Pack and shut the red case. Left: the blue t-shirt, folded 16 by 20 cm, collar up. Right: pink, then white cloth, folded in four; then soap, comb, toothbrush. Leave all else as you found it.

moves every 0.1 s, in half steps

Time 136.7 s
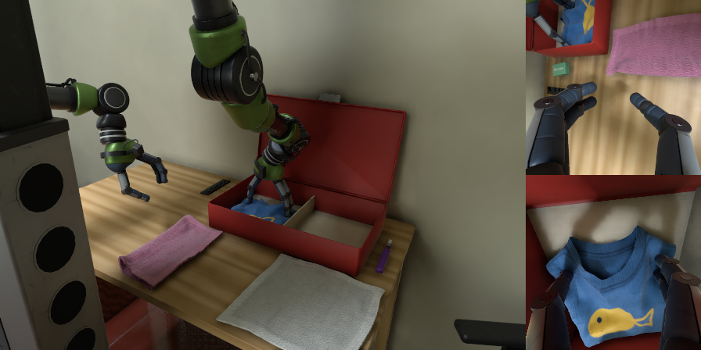C523 R504624490502600499587498451113t500434648i512564650m488564650e483521418 L429599464553583517456544422047t500532646i512469647m488469647e345522413

Rt500521503i500487502m500487502
R502506495t500522502i500487502m500486502 L500500500
Rt500519500i500488500m500488500
Rt500515499i500491499m500490499
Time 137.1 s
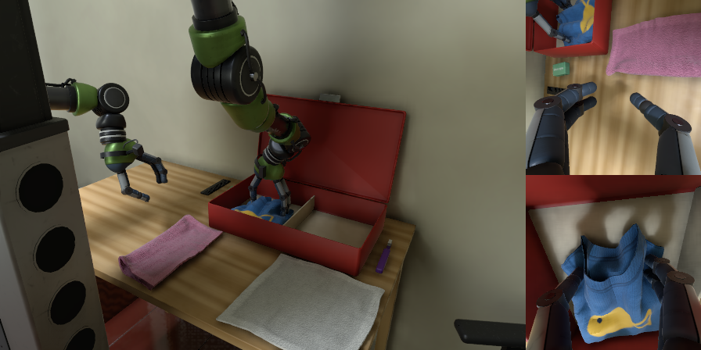C523 R505624490502600499587498451081t500452651i512551652m488551651e483521418 L429599464553583517456544422047t500532646i512469647m488469647e345522413

R502508495t500511498i500492498m500492498
Rt500505498i500496498m500496498
Rt500500498i500499498m500499498
Rt500493499i500505499m500504499
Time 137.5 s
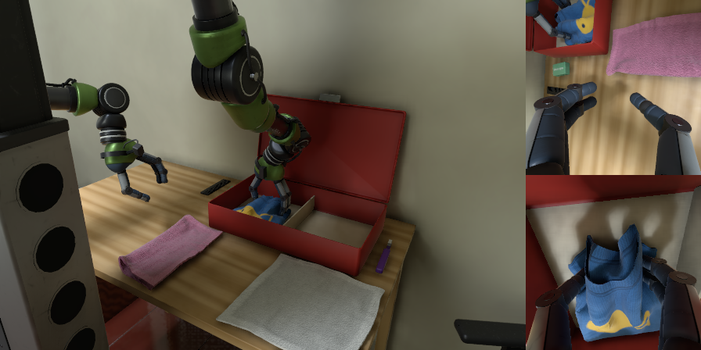C523 R505624489502600499587498451068t500460648i512544649m488545649e483521418 L429599464553583517456544422047t500532646i512469647m488469647e345522413

R500504496t500484498i500513498m500512498
Rt500479498i500517498m500517498
Rt500479498i500516498m500516498
Rt500484498i500512498
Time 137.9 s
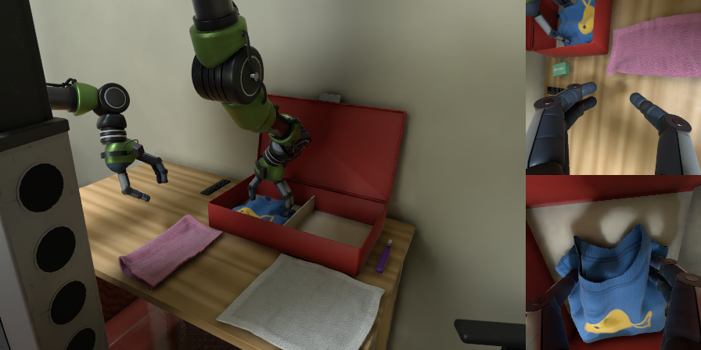C523 R505624489502600499587497451101t500441646i512559647m488559647e483521418 L429599464553583517456544422047t500532646i512469647m488469647e345522413

Rt500489498i500508498m500504499
Rt500493498i500501499
Rt500501500i500497500m500498500
Rt500512503i500491502m500493502
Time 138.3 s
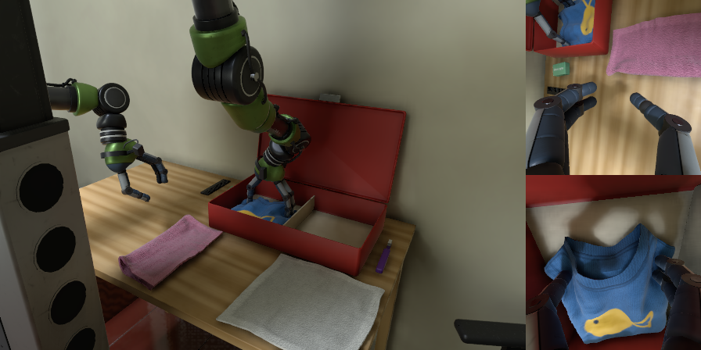C523 R505625489502600499587497451115t500431644i512564646m488563646e483521418 L429599464553583517456544422047t500532646i512469647m488469647e345522413

Rt500524504i500484503m500484503
R501500497t500530503i500480503m500480502
Rt500522501i500485501m500485501
Rt500510499i500492499m500492499
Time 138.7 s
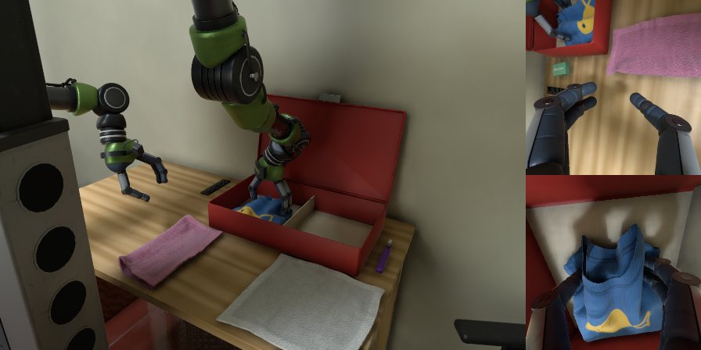C523 R505624489502600499587498451073t500457648i512546649m488546649e483521418 L429599464553583517456544422047t500532646i512469647m488469647e345522413

Rt500503498i500497498m500497498
Rt500496499i500502499m500502499
Rt500488499i500510499m500510499
Rt500483499i500514499m500514499
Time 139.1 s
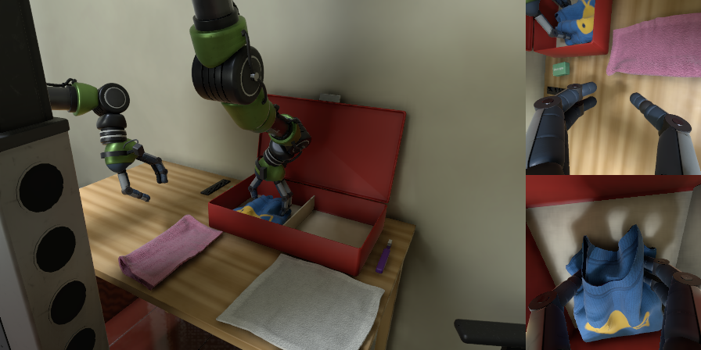C523 R505624489502600498587497451074t500456646i512546647m488546648e484521418 L429599464553583517456544422047t500532646i512469647m488469647e345522413

Rt500483499i500514499m500514499
Rt500487499m500509499
Rt500491499i500503500m500504500
Rt500494499m500501500
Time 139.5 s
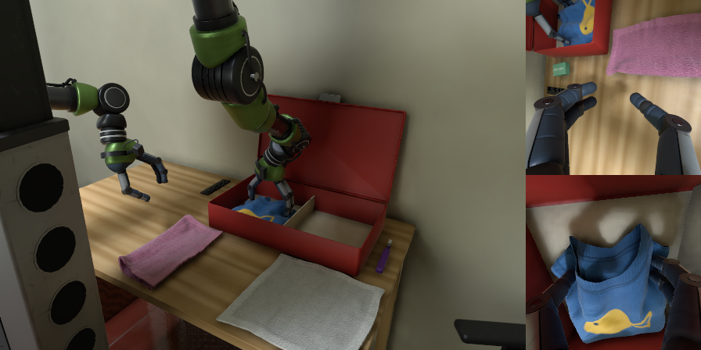C523 R505624489502600498587497451104t500438645i512559647m488559647e484521418 L429599464553583517456544422047t500532646i512469647m488469647e345522413

Rt500499500
Rt500510502i500494501m500493501
Rt500521502i500486501m500486501
Rt500530501i500480501m500479501
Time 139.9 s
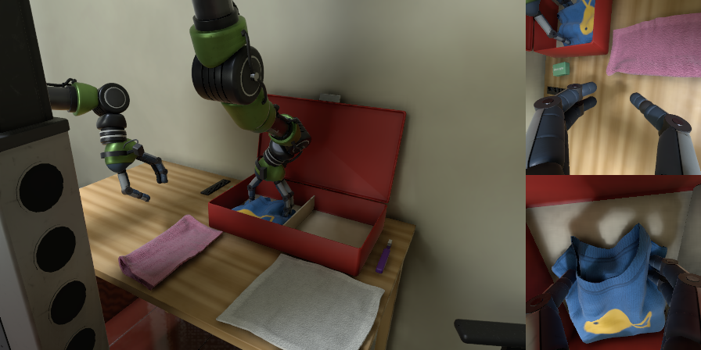C523 R505624489502600498587497451100t500440646i512557647m488557647e483521418 L429599464553583517456544422047t500532646i512469647m488469647e345522413

R500502496t500527499i500481500m500481500
Rt500518497i500485498m500485498
Rt500510497i500489498m500489498
R501500497t500499499i500498499m500498499
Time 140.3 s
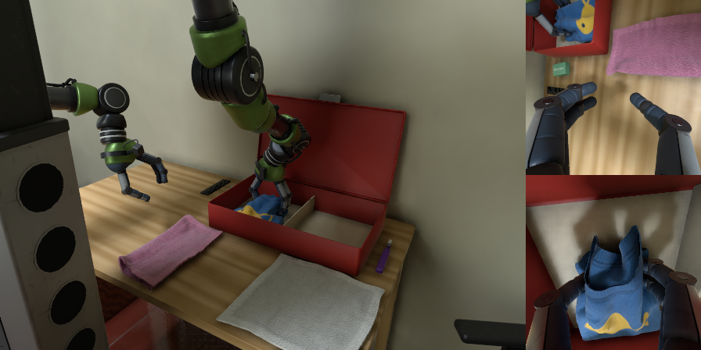C523 R505625489502600498587497451049t500469644i512535646m488535646e483521418 L429599464553583517456544422047t500532646i512469647m488469647e345522413

Rt500486502i500511501m500510501
Rt500477502i500519501m500518501
Rt500478501i500519500m500518500
Rt500482499i500515499m500514499
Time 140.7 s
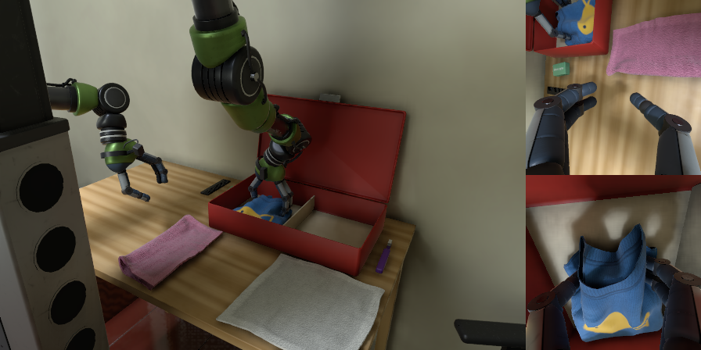C523 R506624489503600498587497451080t500451646i512549647m488549647e483521418 L429599464553583517456544422047t500532646i512469647m488469647e345522413

Rt500488498i500506499m500506499
Ri500501500m500501500
Rt500501500i500496500m500497500
Rt500512502i500492501m500492501
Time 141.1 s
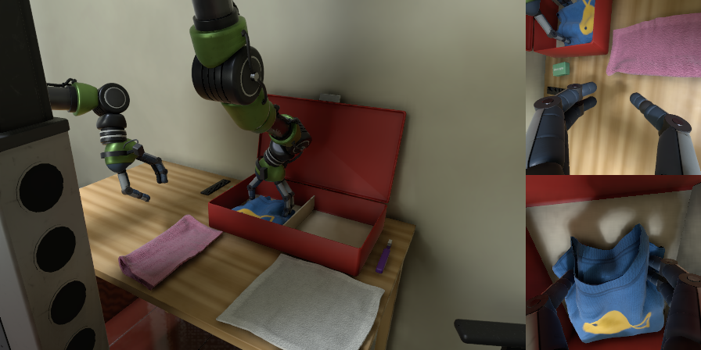C523 R506625489502600498587497451097t500440644i512555646m488554647e484521418 L429599464553583517456544422047t500532646i512469647m488469647e345522413

R499500498t500525501i500484501m500484501
Rt500531498i500479499m500479499
Rt500523498
Rt500515497i500486498m500486498
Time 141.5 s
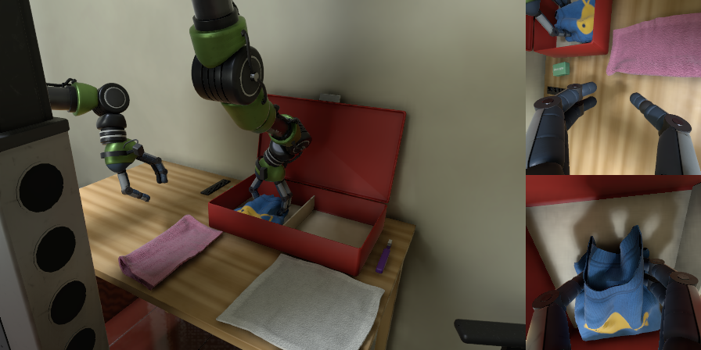C523 R506625489502600498587497451049t500469644i512535646m488536646e484521418 L429599464553583517456544422047t500532646i512469647m488469647e345522413

Rt500508499i500490499m500489499
Rt500504500
Rt500501501i500496500m500495500
hold
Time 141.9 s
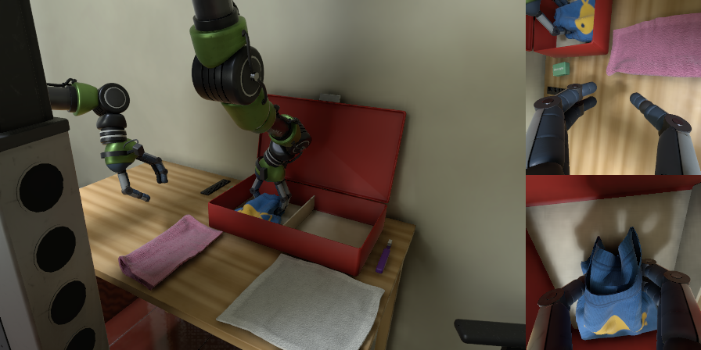C523 R506625489503600498587497451035t500474644i512526645m488527646e483521418 L429599464553583517456544422047t500532646i512469647m488469647e345522413

Ri500499501
Rt500499501
Ri500500501m500499501
R499500498t500496501i500503501m500502501
R499502498t500494500i500506500m500505500
Rt500494500i500506500m500505500
Rt500495500i500506500m500505500
